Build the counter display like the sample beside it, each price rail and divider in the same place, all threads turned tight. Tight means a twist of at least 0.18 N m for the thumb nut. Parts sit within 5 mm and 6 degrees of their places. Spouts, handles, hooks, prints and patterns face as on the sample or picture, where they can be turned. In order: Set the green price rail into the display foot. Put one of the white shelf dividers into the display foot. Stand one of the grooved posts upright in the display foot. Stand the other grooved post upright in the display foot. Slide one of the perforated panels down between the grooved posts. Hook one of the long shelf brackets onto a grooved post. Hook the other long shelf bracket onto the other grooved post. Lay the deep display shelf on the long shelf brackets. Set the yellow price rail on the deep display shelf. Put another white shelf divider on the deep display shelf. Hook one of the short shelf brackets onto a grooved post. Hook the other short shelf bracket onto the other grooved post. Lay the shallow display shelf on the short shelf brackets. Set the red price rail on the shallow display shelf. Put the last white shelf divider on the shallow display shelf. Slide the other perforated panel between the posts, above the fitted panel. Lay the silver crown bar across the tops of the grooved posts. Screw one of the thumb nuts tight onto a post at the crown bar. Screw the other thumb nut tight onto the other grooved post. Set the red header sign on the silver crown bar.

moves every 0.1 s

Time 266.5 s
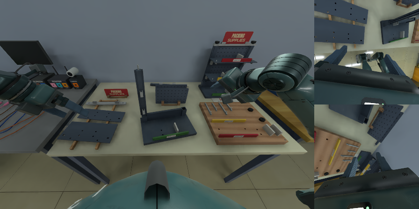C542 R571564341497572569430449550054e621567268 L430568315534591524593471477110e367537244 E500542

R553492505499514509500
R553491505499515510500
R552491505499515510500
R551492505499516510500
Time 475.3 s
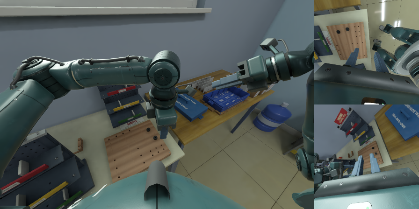C542 R554549329439564548579551534020e613577272 L506576302499600501515501401046e432532311 E500542

B500493494
hold
hold
hold
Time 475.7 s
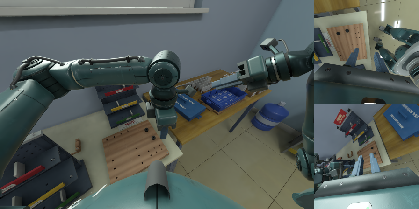C542 R554549329439564548579551534020e614577272 L506576302499600501515501401046e433532311 E500542

hold
hold
L499505504500495500500
L496510510500489500500
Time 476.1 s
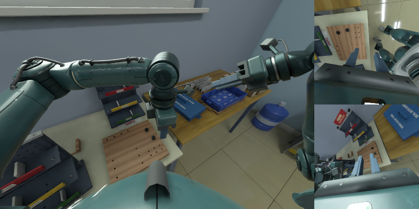C542 R554549329439564548579551534020e614577272 L506578304499600501520502402046e432533312 E500542

L493516516500483500500
L492520520500478499500
L491524523500474499500
L490527525500472500500
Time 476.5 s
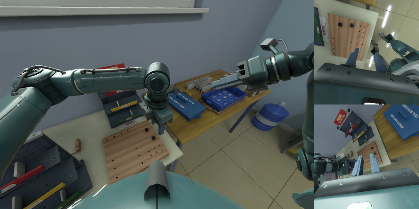C542 R554549329439564548579551534020e614577272 L503587313500600501552501415046e428537311 E500542

L489528527500471500500
L489529528500471499500
L489530529500471499500
L489530529500471500500
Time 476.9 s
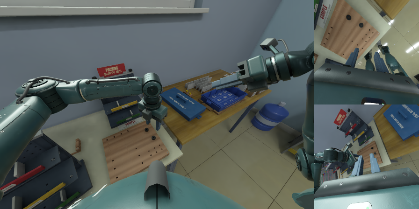C542 R554549329439564548580551534020e614577272 L498600325500600500584500446046e425544310 E500542

L488530530501472500500e497512498
L488531530501472500500e498512498
L488531529500472500500e501515498
L489529528500472499500e504515499
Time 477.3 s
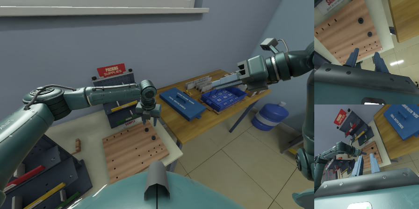C542 R554549329439564548580551534020e614577272 L493614338500600500599500486046e424551309 E500542

L490528527500471499500e505514499
L490527526501471500500e506513499
L491525524501472500500
L492525522500472500500
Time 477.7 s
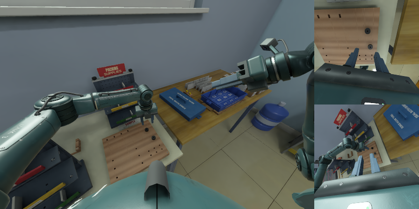C542 R554549329439564548580551534020e614577272 L489625349500600500596500529046e427557309 E500542

L492525521500472500500
L492527519500472500500
L494530517501474500500
L495531513501478500500
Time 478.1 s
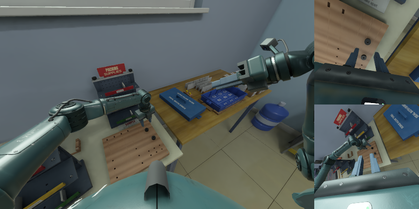C542 R554549329439564548580550534020e614577272 L486638357500600499576501565046e433563308 E500542

L497527508500485500500
L499520503500492500500
L500510501
hold
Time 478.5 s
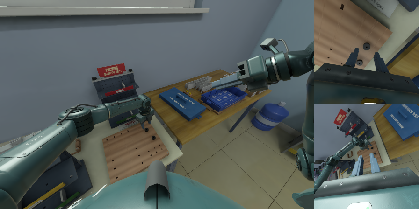C542 R554549329439564548580551534020e614577272 L486645359500600499569501573046e437568306 E500542

hold
hold
hold
L499508500501499499500
L499517501e504505498
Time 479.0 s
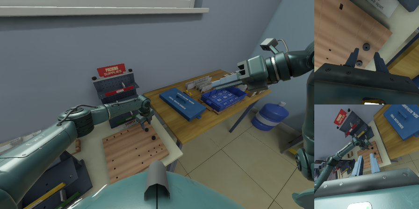C542 R554549329439564548579551534020e614577272 L485647359501600500568500573046e437568306 E500542

L499524500
L500524500
L500520500
L500513500
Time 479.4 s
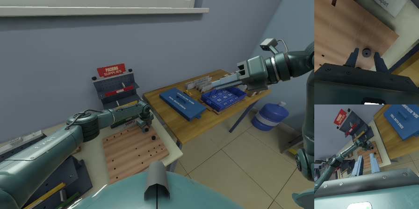C542 R554549329439564548580551534020e614577272 L485657359501600500568500573046e441573305 E500542

L501506500
L500502500
hold
L500500500500500500475
hold
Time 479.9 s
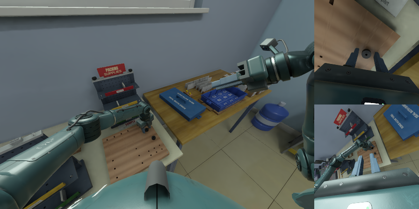C542 R554549329439564548579551534020e614577272 L485658359501600500568499573040e442573304 E500542

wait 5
L500500500500500500495
hold
hold
hold
hold
